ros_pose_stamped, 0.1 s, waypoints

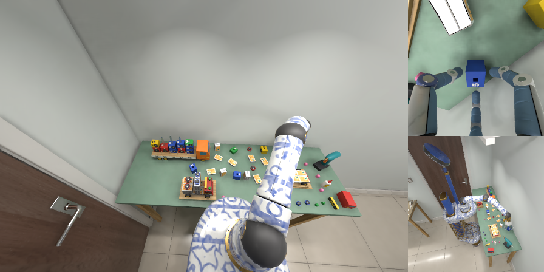R 599 -375 46, 13 -16 -98, 98 17 10, 57, tips 0 -36 147, 32 19 146, -31 18 147. Base. Camera 18 156 800, 66 4 -75, 6 -100 0
pose: {position: {x: 0.5990, y: -0.3750, z: 0.0458}, orientation: {x: 0.642, y: 0.759, z: -0.020, w: 0.101}}
gripper: {position: 0.0572}
thumb: {thumb_x: 0.0000, thumb_y: -0.0364, thumb_z: 0.1466}
index: {index_x: 0.0321, index_y: 0.0185, index_z: 0.1464}
middle: {middle_x: -0.0314, middle_y: 0.0183, middle_z: 0.1466}
base: {forward: 0.0000, left: 0.0000, turn_left: 0.000}

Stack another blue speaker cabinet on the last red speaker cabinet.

pose: {position: {x: 0.5991, y: -0.3747, z: 0.0382}, orientation: {x: 0.643, y: 0.759, z: -0.019, w: 0.102}}
gripper: {position: 0.0456}
thumb: {thumb_x: 0.0000, thumb_y: -0.0289, thumb_z: 0.1465}
index: {index_x: 0.0253, index_y: 0.0146, index_z: 0.1464}
middle: {middle_x: -0.0248, middle_y: 0.0146, middle_z: 0.1466}
base: {forward: -0.0002, left: -0.0003, turn_left: 0.000}
